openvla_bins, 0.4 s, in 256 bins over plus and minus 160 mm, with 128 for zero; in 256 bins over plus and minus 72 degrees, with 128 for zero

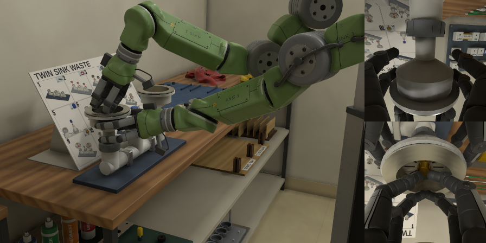R -204 -34 1082, -46 80 38, -24 29 -92, 6, tips 16 -11 146, 18 11 146, -18 5 145, -18 -5 145. L -184 13 1092, -94 10 34, -30 28 -91, 82, tips 18 49 147, 18 -49 147, -18 -52 146, -18 51 147. Base. Camera 492, 0 -95 -31

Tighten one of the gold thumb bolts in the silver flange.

128 124 128 128 134 130 15 127 108 136 128 154 141 128 157 142 128 99 142 128 128 128 128 128 128 166 128 128 128 128 128 128 128 128 128 128 128 128 128 128 128
